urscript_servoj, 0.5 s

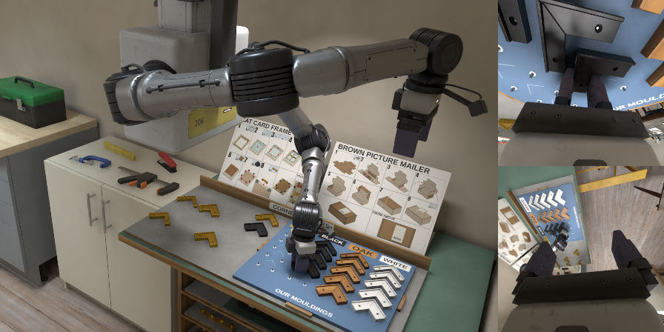R joints 108 14 -93 73 -73 96 -121, 584 -35 589, 0 0 -100, 0 -100 0, 94. L joints 27 39 -79 105 35 -74 114, 311 167 39, 0 0 -100, 71 -71 0, 25. Torso joints 623. Base. Camera 732 -906 902, -46 78 -43, 84 53 7
servoj([1.8914, 0.2498, -1.6271, 1.2736, -1.2804, 1.6836, -2.1099]) # right
rq_move(0) # right
servoj([0.4673, 0.6781, -1.3808, 1.8264, 0.6051, -1.2969, 1.9926]) # left
rq_move(187) # left
set_torso([0.623])
set_base([0.000, 0.000, 0.0000])

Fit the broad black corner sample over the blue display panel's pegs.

servoj([0.4669, 0.6768, -1.3812, 1.8236, 0.6043, -1.2961, 1.9921]) # left
rq_move(145) # left
set_base([0.000, 0.000, -0.0001])
